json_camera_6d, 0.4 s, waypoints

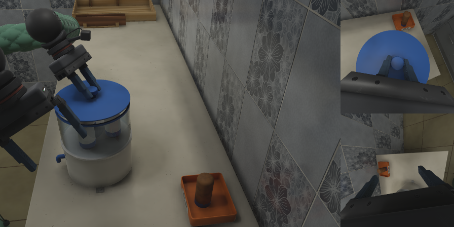R -225 68 639, 50 76 43, -84 55 0, 110. L -218 -63 906, 52 79 32, -34 54 -77, 33. Base. Camera 769, 3 -81 -58
{"right": {"position": [-0.225, 0.068, 0.639], "rotation": [0.233, 0.356, -0.905, -0.835, 0.550, 0.001], "gripper": 0.110}, "left": {"position": [-0.218, -0.063, 0.906], "rotation": [0.783, -0.288, -0.551, -0.344, 0.538, -0.770], "gripper": 0.033}, "base": [0.000, 0.000, 0.000]}

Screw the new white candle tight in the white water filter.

{"right": {"position": [-0.225, 0.068, 0.639], "rotation": [0.233, 0.356, -0.905, -0.835, 0.551, 0.001], "gripper": 0.110}, "left": {"position": [-0.219, -0.062, 0.904], "rotation": [0.780, -0.291, -0.554, -0.342, 0.543, -0.767], "gripper": 0.000}, "base": [0.000, 0.000, 0.000]}
